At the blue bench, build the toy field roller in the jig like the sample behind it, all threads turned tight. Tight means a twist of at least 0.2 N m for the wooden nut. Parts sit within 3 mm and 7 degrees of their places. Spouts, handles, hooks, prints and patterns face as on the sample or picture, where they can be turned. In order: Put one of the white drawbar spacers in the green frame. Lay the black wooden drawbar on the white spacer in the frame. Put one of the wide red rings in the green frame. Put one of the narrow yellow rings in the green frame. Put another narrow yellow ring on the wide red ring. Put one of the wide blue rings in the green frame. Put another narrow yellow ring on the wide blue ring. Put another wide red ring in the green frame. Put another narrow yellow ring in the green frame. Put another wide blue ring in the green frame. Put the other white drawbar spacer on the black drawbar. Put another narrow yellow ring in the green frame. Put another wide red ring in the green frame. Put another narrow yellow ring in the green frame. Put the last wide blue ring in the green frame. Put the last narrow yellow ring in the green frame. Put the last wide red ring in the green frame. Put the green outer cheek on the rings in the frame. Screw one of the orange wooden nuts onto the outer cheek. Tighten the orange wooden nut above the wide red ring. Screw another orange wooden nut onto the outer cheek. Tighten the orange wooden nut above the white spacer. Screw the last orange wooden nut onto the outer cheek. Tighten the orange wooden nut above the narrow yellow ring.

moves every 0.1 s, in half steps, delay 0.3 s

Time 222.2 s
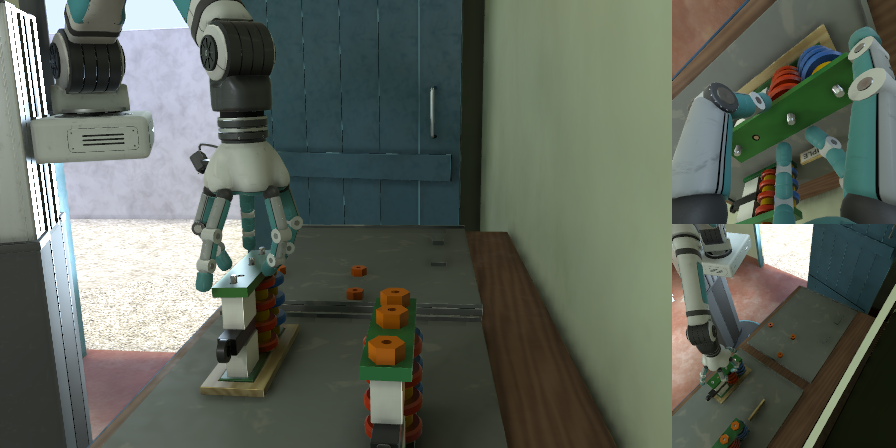C513 R473553437500600500599500487055t500464646i594469643m521528646r479528646l406470643e421433505

Ri509497492l491497493
Ri506498495
Rt500499501r500500501
Rt500492503i498501502m504506503r496506503l503501503
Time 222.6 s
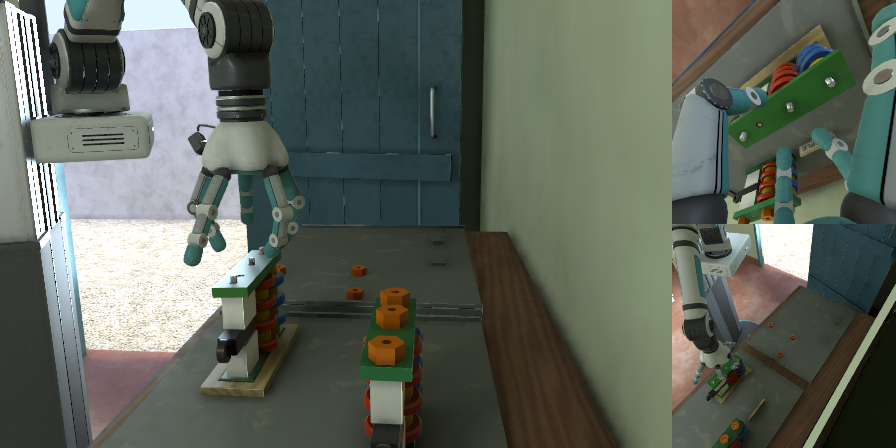C513 R472549437500600500599500487063t500460646i607465634m524532646r477532646l393465634e420432506

Rt500479505i488504510m514519505r486519505l512504510
Rt500464502i479507514m523532502r478530502l521507514
Rt500461498i477507514m524533498r476532498l523507514
Rt500474496m517523495r483523495l516505508
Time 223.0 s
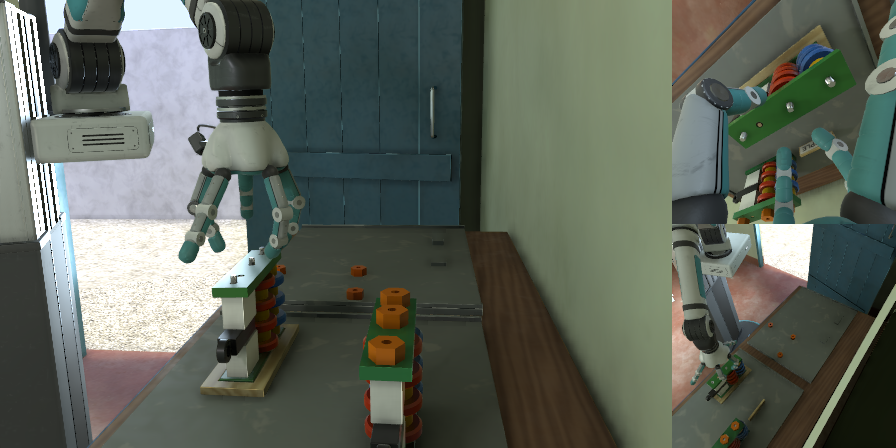C513 R472549437500600500599500487072t500455648i611464631m526535648r474536648l389464631e420432506

Rt500485496i492503504
Rt500493498
hold
Rt500499500
